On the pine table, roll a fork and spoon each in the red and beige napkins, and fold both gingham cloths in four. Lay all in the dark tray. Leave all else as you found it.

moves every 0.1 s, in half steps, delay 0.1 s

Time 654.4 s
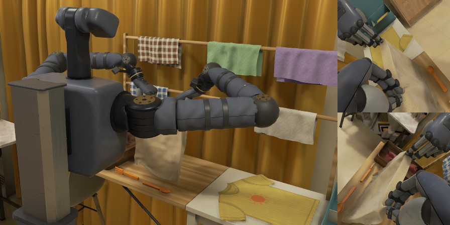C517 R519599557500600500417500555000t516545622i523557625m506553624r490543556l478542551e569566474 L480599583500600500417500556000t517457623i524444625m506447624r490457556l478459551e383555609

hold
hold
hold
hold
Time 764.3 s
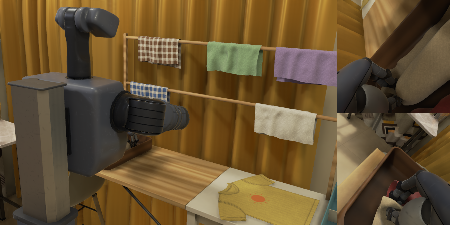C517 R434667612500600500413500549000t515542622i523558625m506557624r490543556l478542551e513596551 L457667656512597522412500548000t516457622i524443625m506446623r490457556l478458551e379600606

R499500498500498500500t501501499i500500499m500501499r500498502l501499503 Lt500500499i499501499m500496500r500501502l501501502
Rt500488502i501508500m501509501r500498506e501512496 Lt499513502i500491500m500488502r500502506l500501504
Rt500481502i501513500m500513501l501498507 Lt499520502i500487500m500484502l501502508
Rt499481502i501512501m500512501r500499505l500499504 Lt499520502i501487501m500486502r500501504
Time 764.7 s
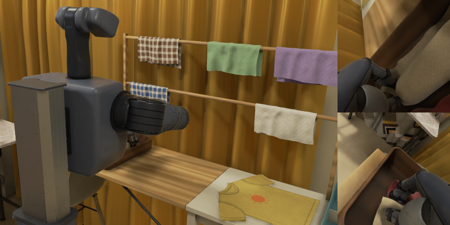C517 R433667611500600500412500548003t516541622i523559624m506559624r490541558l479541553e513597551 L457667656512597522412500548001t516458622i523442625m506443623r490458558l478459553e379600606

Rt499489501r500500502 Lt499511501m500493501r500500502
Rm500502500r500500502l500500502 Li500498500r500500502
Rr500500502 Lr500500502
Rt500501500 Lr500500502
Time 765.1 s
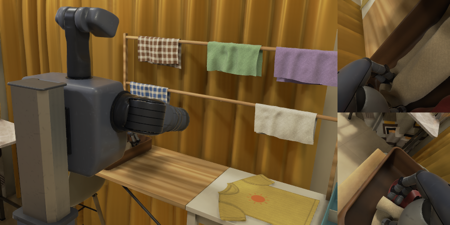C517 R433667611500600500412500548033t515523624i524571625m506570625r490541563l478540557e513598551 L457667656511597522412500548033t515477624i524429626m506429625r490459563l479461559e379600606

R502500499r500500502l500500501e501508498 Lr500500502
Re503514495
Rl501500501 Lr500501501
R501500498e502514493
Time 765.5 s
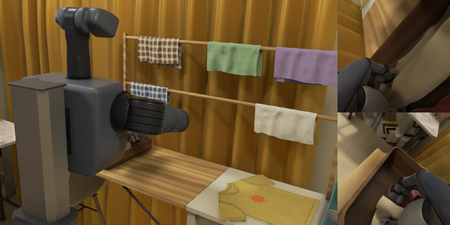C517 R434667611500600500412500548032t515523624i524571625m506570625r490541565l478539559e513599550 L457667656512597522412500548033t515477625i524430625m506429626r490459565l479460559e379600606

R501498498e502516493
Re502512493
R502500499
R502500499e502512493
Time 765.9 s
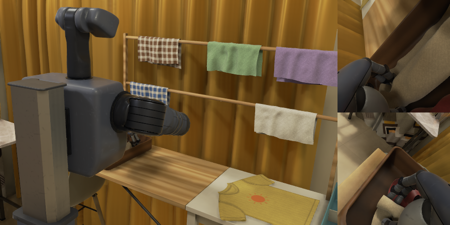C517 R434667611500600500412500548032t515524624i524571625m506570625r490541566l479539559e513602549 L457667656511597522412500548033t515477625i524430625m506429626r490460566l479460559e379600606

Re498518494
Rt500499500m500501500 Lt500501500i500499500m500499500
R502498499
R502496499 L498498501
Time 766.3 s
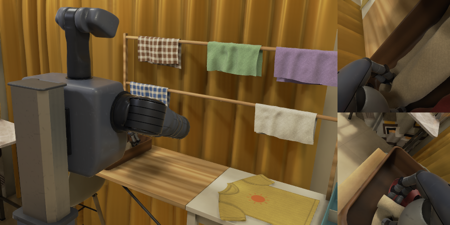C517 R434667611500600500412500548032t515524624i524571625m506570625r490541566l479539559e513605548 L457667656512597522412500548033t515477625i524430625m506429626r490460566l479460559e379600606

R500492500 L500492500
R500486500 L502484499
R502478499 L500476500
R502470499 L500468500501500498500
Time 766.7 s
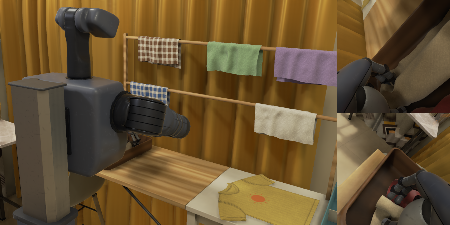C517 R434665611500600500412500548033t515523624i524571625m506571625r490541566l479539559e514604548 L457665656512597522412500548035t515478625i524429625m506428626r490460566l479460559e378599606

R501466498 L500464500
R501466498 L502464499504500499500
R500468500 L502466499
R500472500 L502470499
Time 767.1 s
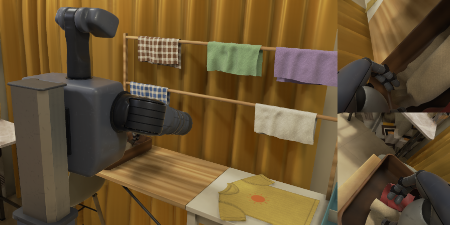C517 R435658611500600500412500548033t515523624i524571625m506571625r490541566l479539559e516600549 L457658656513596523412500548035t515478625i524429625m506428626r490460566l479460559e375596606

R500478500 L502478499
R501488498 L500486500502500499500e494488502
R499496498 Le497490503
R500498500
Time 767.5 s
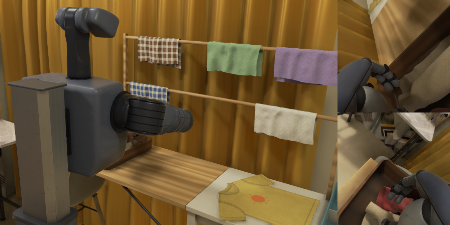C517 R435653611500600500412500548033t515523624i524571625m506571625r490541566l479539559e517598549 L457653656513596524412500548035t515478625i524429625m506428626r490460566l479460559e374594607

L500500500
hold
hold
R510488493500504500500 L498488494498494501500
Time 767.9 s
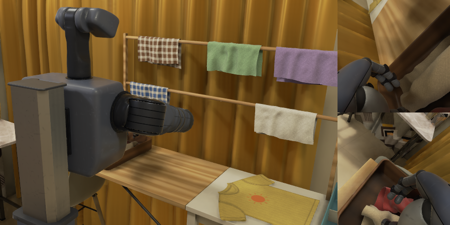C517 R435653611500600500412500548033t515523624i524571625m506571625r490541566l479539559e517598549 L457653656513596525412500548035t515478625i524429625m506428626r490460566l479460559e374593607

R523474485500508500500 L497474489496488501500
R535458479500512500500 L492458481496482501500
R544448472500516500500 L491448476494476502500
R549446468500518500500 L491446478492472502500
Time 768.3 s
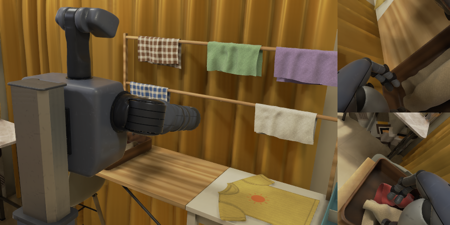C517 R441646607500600500416500554033t515523624i524571625m506571625r490541566l479539559e523595547 L456646653510597523408500538035t515478625i524429625m506428626r490460566l479460559e369590607

R548450471500520500500 L490450480492472502500
R545458476500520500500 L491454484492474502500
R542466481498520501500 L490460488492476500500e478472496
R545470482499522502500 L488462489491476498500e478472496
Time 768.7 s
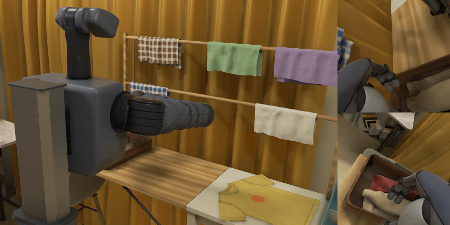C517 R451636601500600501425499566033t515523624i524571625m506571625r490541566l479539559e535590542 L454635649504598519402500518035t515478625i524429625m506428626r490460566l479460559e362584606

R547468484499526504500 L489462491491476498500
R550468485499528504500e539480469 L489462491491476498500
R551470489501528504500 L489460491491474497500
R551472489501530504500 L487464491491474497500
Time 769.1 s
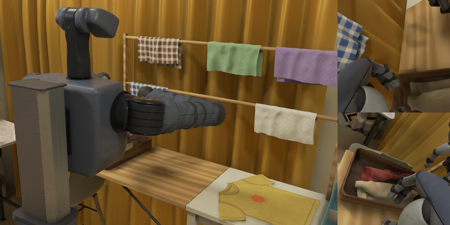C517 R462629598497600501440497580033t515523624i524571625m506571625r490541566l479539559e544586535 L451627646502599513400502499035t515478625i524429625m506428626r490460566l479460559e357579605

R549472489499530504500 L488464493492476494500
R548474492500528506500 L486466494492476494500
R546476492502528506500 L488468493492478494500
R542480494501526504500 L488472495494480495500
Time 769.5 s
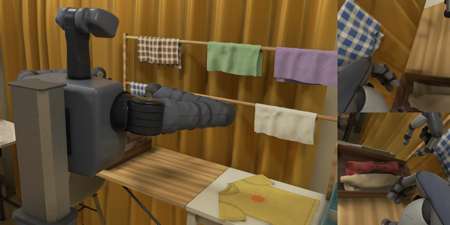C517 R472623596493600503460494592033t515523624i524571625m506571625r490541566l479539559e551584527 L448619645504600507402506480035t515478625i524429625m506428626r490460566l479460559e352575603

R536482495501522504500 L491476497494482495500
R530486495503518503500 L491480497494486495500
R526488496503516503500 L493484496497488497500
R518490499501512502500 L495488497498492499500
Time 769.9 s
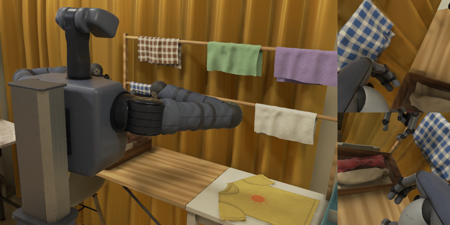C517 R480619595490599506476491597033t515523624i524571625m506571625r490541566l479539559e556583521 L446614644507600504406508467035t515478625i524429625m506428626r490460566l479460559e348574601

R512494498500506500500 L498494499498496499500
R506498500500502500500 L498498501
L498500501500498500500
L500500500
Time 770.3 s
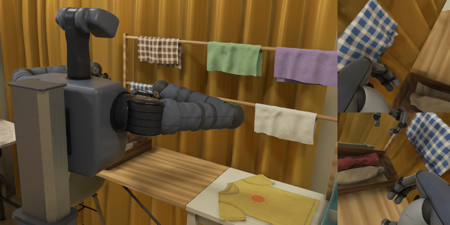C517 R482618595490599507480491598033t515523624i524571625m506571625r490541566l479539559e557583519 L445613643508600503407509464035t515478625i524429625m506428626r490460566l479460559e347573600

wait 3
Lt500501500i500498501m500501499
Lt500508501i499490502m500509494
Lt500520502i496478502m499524477
Lt500528499i494474499m500525462
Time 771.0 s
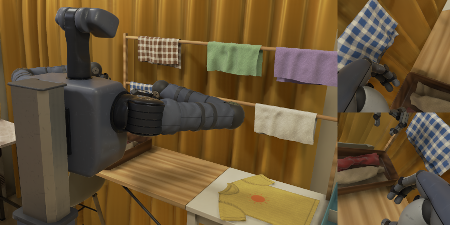C517 R482618595490599507480491598033t515523624i524571625m506571625r490541566l479539559e557583520 L445613643508600503407509464037t515480625i523426626m506431624r490460566l479460559e347573600

Lt501526497i493476496m500516461
Lm501506475
hold
Lm500501494
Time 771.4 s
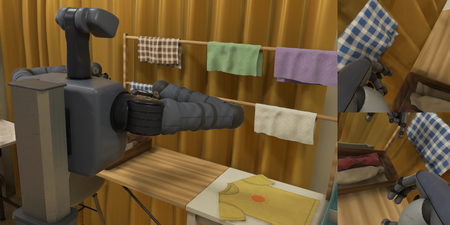C517 R482618595490599507480491598033t515523624i524571625m506571625r490541566l479539559e557583520 L445613643508600503407509464068t515509624i516396624m506456581r490460566l479460559e347573600

Lm500500495
Ri500501500
Rt500496501i499506502m500496498
Rt500486502i497517502m499484487
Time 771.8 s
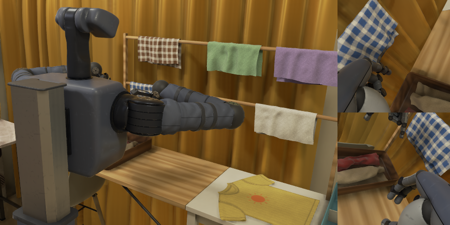C517 R482618595490599507480491598033t515523624i524571625m506571625r490541566l479539559e557583520 L445613643508600503407509464071t515512623i516394624m506456574r490460566l479460559e347573600

Rt500474501i494526501m499474469
Rt501471498i494526497m500477460
Rt500478497i494518496m501489468
Rm501499481
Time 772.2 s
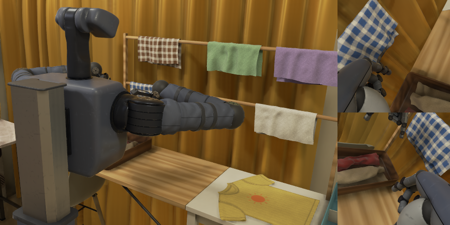C517 R482618595490599507480491598057t515499626i519597627m505546596r490541566l479539559e557583520 L445613643508600503407509464071t515512623i516394624m506456574r490460566l479460559e347573600

Ri498506498m501500491
Rm500500495
Rm500499497
Lt500494501i500506501
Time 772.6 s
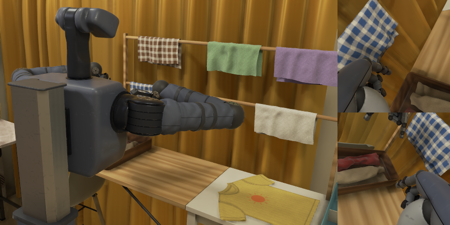C517 R482618595490599507480491598071t515488623i515605624m506544575r490541566l479539559e557583520 L445613643508600503407509464071t515512623i516394624m506456574r490460566l479460559e347573600

L500502500t500484502i500517502
L500506500500498500500t499484501i499517501
L498516501499494502500t499487500i499514500
L498524501499490502500t500489500i500512500
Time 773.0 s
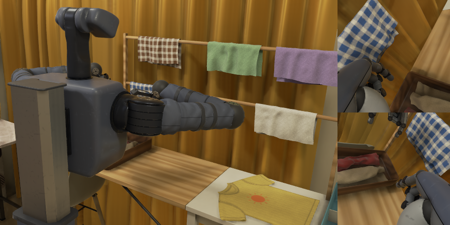C517 R482618595490599507480491598071t515488623i515605624m506543574r490541566l479539559e557583520 L445614644508600503408508462048t515497625i515411625m506456574r490460566l479460559e347573600

L499530502499488502500i500506500e498498501
L499534502499488504500t500497500i500501500
L498538501499486504500t500494500i500504500
L498544501497484503500t500501500i500502500
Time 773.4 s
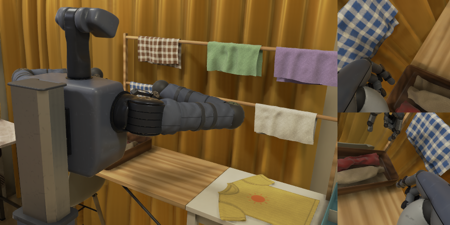C517 R482618595490599507480491598071t515488623i515605624m506543574r490541566l479539559e557583520 L445621644505600502411505454037t515489625i515418625m506456574r490460566l479460559e348574601

L497546503497482503500t500498500i500504500
L495546504499482504500t501491499i501510499m500500498r500500498l500500499
L496546501499484504500t500499500i500502500m501500500r500500501l500501500
R499500498 L498544501499484502500t499500500i500498500m500500501r500500501
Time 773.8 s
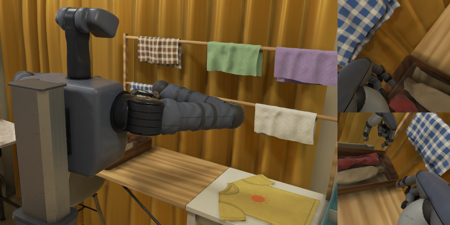C517 R482618595490599507480491598071t515488623i515605624m506543574r490541566l479539559e557583520 L444631645502600501418502443027t515483624i515426625m506456573r490460565l479461559e348576601

L499540502499486502500t499503500l500500501
L498538501499488502500t500498500i500502500
L498534501500488500500t500495500i500505500
L498532501500488500500t500495500
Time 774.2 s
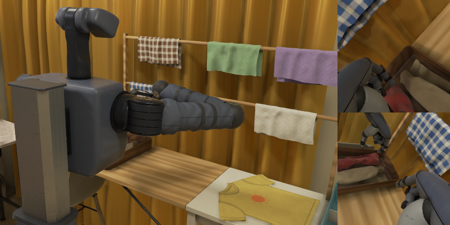C517 R482618595490599507480491598071t515488623i515605624m506543574r490541566l479539559e557583520 L443641645500600500425500434029t515484624i515423625m506456575r490460566l478461560e350580602

L498532501500490500500t500498500i500501500
L498534501500490500500t500493499i500506499m500500498r500500499l500500499e507508502
L498534501502488499500t500499500i500501500m500500499l501500500
R500500500 L498534499502488499500t501493499i501507499m500500499l501500499
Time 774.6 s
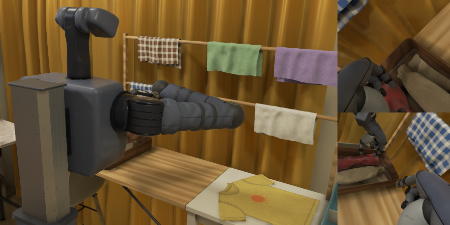C517 R482618595490599507480491598071t515488623i515605624m506543574r490541566l479539559e557583519 L443648645500600500431500428021t515478624i515428625m506457574r490460566l478461559e351582602

L499532498500490500500t500499500i500500501m500500501l501500500
L500528500500492500500t500501500i499499500r500500501
L498524501500492500500i499497501l500500501
L498520499500494500500
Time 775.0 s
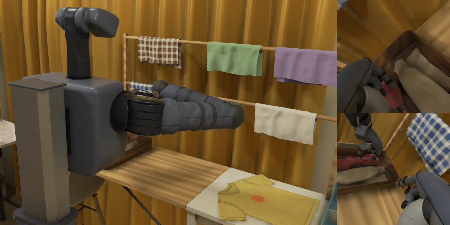C517 R482618595490599507480491598071t515488623i515605624m506543574r490541566l479539559e557583519 L443655645500600500436500423019t515477624i515429625m506457574r490460566l479461559e352586602

L499514498500496500500
L500510500500496500500
hold
hold
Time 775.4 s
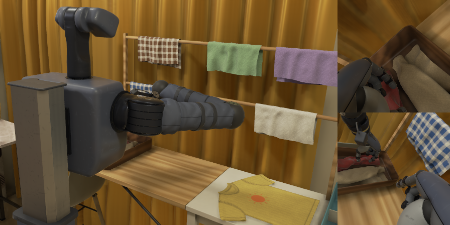C517 R482618595490599507480491598071t515488623i515605624m506543574r490541566l479539559e557583520 L442658645500600500439500421022t515479624i515428626m506457574r490460567l479461560e353588602

hold
L498508499500494500500
L496516499500486500500
L494522502500484500500
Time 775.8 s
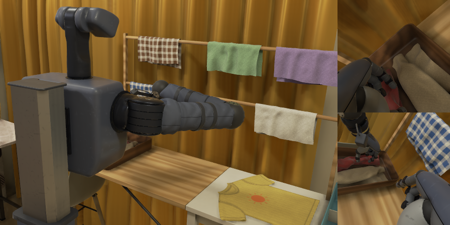C517 R482618595490599507480491598071t515488623i515605624m506543574r490541566l479539559e557583520 L442659645500600500442500419022t515479624i515428626m506457574r490460567l479461560e353588602

L496524501500486500500
L496524499501492502500
L498520501
L500520500
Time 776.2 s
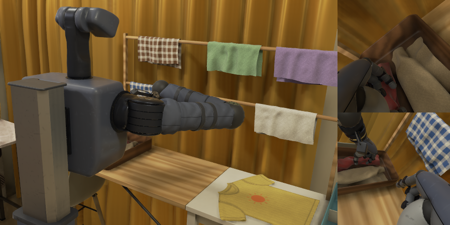C517 R482618595490599507480491598071t515488623i515605624m506543574r490541566l479539559e557583520 L441664645500600500449500414022t515479624i515428626m506457574r490460567l479461560e354591602

L500518500
L500512500
L499508498
L501506498
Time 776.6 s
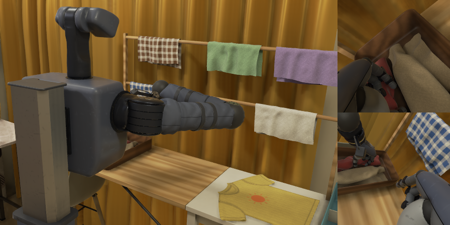C517 R482618595490599507480491598071t515488623i515605624m506543574r490541566l479539559e557583520 L441667645500600500449500414021t515478624i515428626m506457574r490460567l479461560e355593602

Le503494503
L503500497t500501501
L507498496
L508500493500502500500
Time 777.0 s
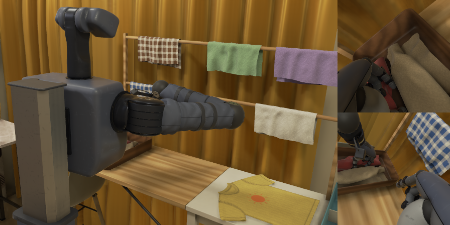C517 R482618595490599507480491598071t515488623i515605624m506543574r490541566l479539559e557583520 L442668644500600500449500414022t515479624i515428626m506457574r490460567l479461560e356592602

L510500493
L512500492
L512500492500502500500
L512500492
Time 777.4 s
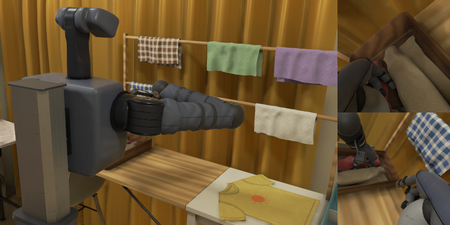C517 R482618595490599507480491598071t515488623i515605624m506543574r490541566l479539559e557583520 L444668643500600500448500415022t515479625i515428626m506457574r490460567l479461560e357593602

L510498493500502500500
L508498493
L507500496500502500500
L507500496
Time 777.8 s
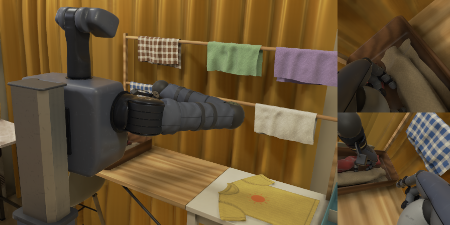C517 R482618595490599507480491598071t515488623i515605624m506543574r490541566l479539559e557583520 L446668642500600500447500415022t515479625i515428626m506457574r490460567l479461560e358594603

hold
Lt500499499
hold
hold
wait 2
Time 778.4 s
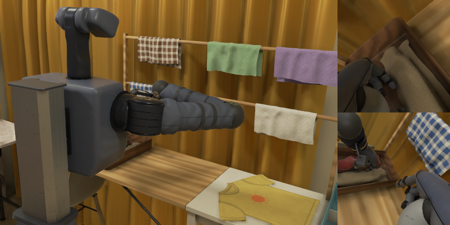C517 R482618595490599507480491598071t515488623i515605624m506543574r490541566l479539559e557583520 L447668641500600500446499416022t515478624i515428626m506457574r490460567l479461560e359594603

hold
L503500497
L505500496
L508500493
L510500493
L508500493
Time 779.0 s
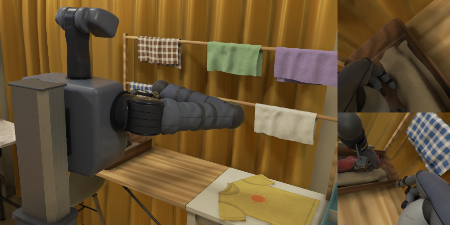C517 R482618595490599507480491598071t515488623i515605624m506543574r490541566l479539559e557583520 L448668640500600500446500416022t515478624i515428626m506457574r490460567l479461560e360594603

L505500496
L500498500t501500501
L495496504
L493492506
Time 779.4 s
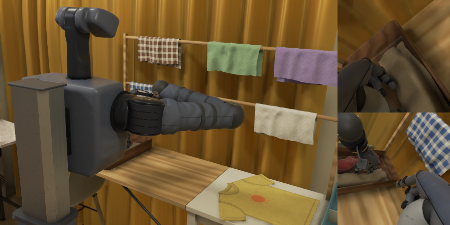C517 R482618595490599507480491598071t515488623i515605624m506543574r490541566l479539559e557583520 L449668640500600500446499416022t515479624i515428626m506457574r490460567l479461560e361594603

L491488505
L493482504
L497476503
L498468501500502500500
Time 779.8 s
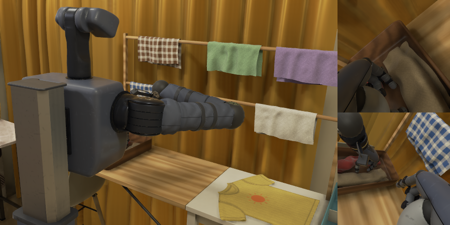C517 R482618595490599507480491598071t515488623i515605624m506543574r490541566l479539559e557583520 L448665641500600500446500416022t516479625i515428626m506457574r490460567l479461560e359593603

L498462501
L496460501500502500500
L498462501e490478501
L500472500e497478503
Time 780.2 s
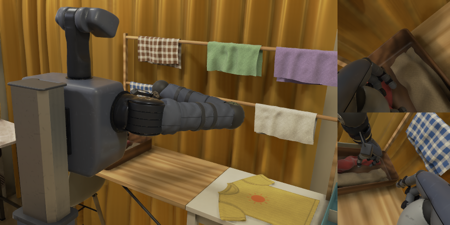C517 R482618595490599507480491598071t515488623i515605624m506543574r490541566l479539559e557583520 L447657641500600500445500416022t516479625i515428626m506457574r490460567l479461560e357590603

L499480502e496488501
hold
L500498500
hold
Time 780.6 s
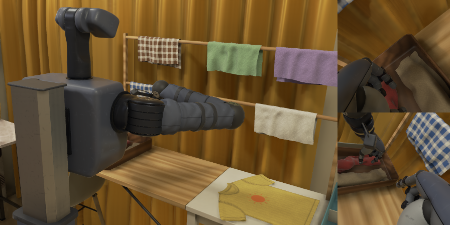C517 R482618595490599507480491598071t515488623i515605624m506543574r490541566l479539559e557583520 L447653641500600500445500417022t516479625i515428626m506457574r490460567l479461560e356587603

hold
R501494502500504500500t501509501i500496501 L500492500501500498500
R504488505501508502500t501517502i500489502 L500482500
R507480508503514503500t500516501i500489501 L500468500501502496500
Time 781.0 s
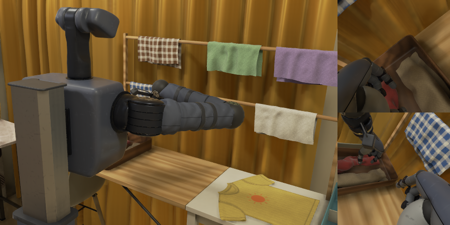C517 R482617595490599507482491598065t515493624i515603625m506543574r490541566l479539559e557583520 L447652641501600500445501417022t516479625i515428626m506457574r490460567l479461560e356587603

R509474510505518503500t500513500i500487500 L500456500500502494500
R510466512506522505500t500504500i500489500e496482507 L500444500502500491500
R511462515506524505500t500503500i500498500e495480510 L498436501502500491500
R512460517506526505500t500510500i500492501m500500499r500500499l500500499e493482512 L498432501502500491500
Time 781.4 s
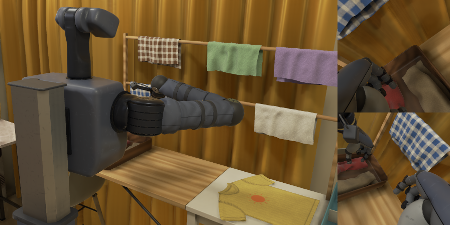C517 R484611598488599512497487599043t515507624i515587625m506543574r490541566l479539559e556580521 L447641641506600501444504417022t516479625i515428626m506457574r490460567l479461560e353584602

R514460519506526505500t500503500i500497500m500500499r500499500l500499500e493482512 L501430502502500491500
R513462517505524503500t500508500i500489500m500500498r500500499l500500499 L501432502502500491500
R512462517505522503500t500501500i500500499m500500501r500500501l500500501 L501432502502500491500
R512464517507522502500t500509500i500493500 L501432502502500491500
